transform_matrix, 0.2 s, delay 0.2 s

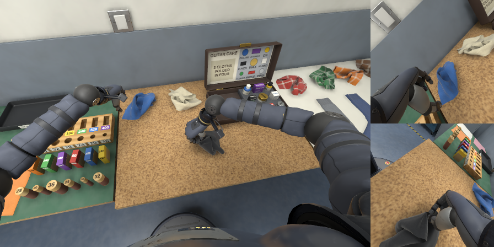R 465 -118 48, 1 -26 -97, -4 96 -26, 0, tips 14 40 123, 16 54 124, 7 45 63, -10 43 56, -22 41 51. L 653 202 143, 13 -3 -99, -97 22 -13, 32, tips 15 -14 124, 15 -79 125, 6 -44 74, -10 -40 66, -21 -39 60. Base. Head -8 55. Camera 122 -10 692, 57 -8 -82, -14 -99 0
right matrix: -0.999 -0.044 0.012 0.465 -0.045 0.964 -0.261 -0.118 0.000 -0.261 -0.965 0.048; gripper: 0.000; thumb: 0.014 0.040 0.123; index: 0.016 0.054 0.124; middle: 0.007 0.045 0.063; ring: -0.010 0.043 0.056; little: -0.022 0.041 0.051
left matrix: -0.224 -0.966 0.132 0.653 -0.975 0.222 -0.029 0.202 -0.002 -0.135 -0.991 0.143; gripper: 0.032; thumb: 0.015 -0.014 0.124; index: 0.015 -0.079 0.125; middle: 0.006 -0.044 0.074; ring: -0.010 -0.040 0.066; little: -0.021 -0.039 0.060
base: 0.000 0.000 0.000
head: -0.140 0.958

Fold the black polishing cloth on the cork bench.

right matrix: -0.999 -0.044 0.013 0.463 -0.046 0.940 -0.339 -0.089 0.003 -0.339 -0.941 0.032; thumb: 0.019 0.070 0.108; index: 0.022 0.027 0.109; little: -0.021 0.041 0.052
left matrix: -0.224 -0.966 0.132 0.653 -0.975 0.222 -0.029 0.202 -0.001 -0.135 -0.991 0.143; middle: 0.006 -0.043 0.074
head: -0.143 0.957
